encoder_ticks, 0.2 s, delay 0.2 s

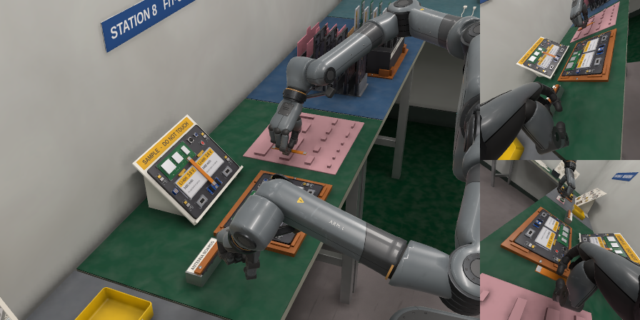R joints 71 63 -76 112 94 -43 -15, 545 -60 59, 0 0 -100, 29 96 0, 0, tips 17 34 108, 25 56 110, 6 45 63, -13 42 57. L joints -2 67 11 106 91 -74 -36, 501 428 76, 0 -1 -100, -70 71 0, 9, tips 17 -28 107, 26 -64 109, 6 -44 74, -13 -40 66. Torso joints 587. Base. Camera 184 1219 869, 31 -79 -53, -94 -34 -5
2851,2769,1179,3320,3120,1559,1878,0,17,34,108,25,56,110,6,45,63,-13,42,57,2023,2810,2176,3256,3087,1209,1643,9,17,-28,107,26,-64,109,6,-44,74,-13,-40,66,587,0,0,2048

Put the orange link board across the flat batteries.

2909,2595,1129,3291,2957,1570,2104,0,19,47,102,24,45,102,6,45,64,-13,41,58,2023,2810,2176,3256,3088,1209,1643,10,17,-28,107,26,-64,109,6,-44,75,-13,-40,66,587,0,0,2048
